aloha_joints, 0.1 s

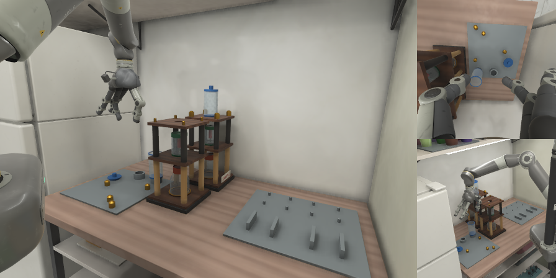R joints -24 39 43 80 -51 85 -72, 437 491 309, -1 1 -100, -46 89 1, 69, tips 0 -47 176, 30 121 160, 0 45 178, -30 124 157. Torso joints 803. Base. Camera 187 -419 417, 56 80 -21, 82 -57 2
[-0.423, 0.673, 0.757, 1.396, -0.882, 1.483, -1.262, 0.45, 0.000, -0.047, 0.176, 0.030, 0.121, 0.160, 0.000, 0.045, 0.178, -0.030, 0.124, 0.157, 0.803, 0.000, 0.000, 0.000]

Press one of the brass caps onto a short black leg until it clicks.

[-0.489, 0.716, 0.755, 1.404, -0.881, 1.417, -1.171, 0.46, 0.000, -0.048, 0.176, 0.030, 0.124, 0.157, 0.000, 0.045, 0.178, -0.030, 0.125, 0.157, 0.803, 0.000, 0.000, 0.000]
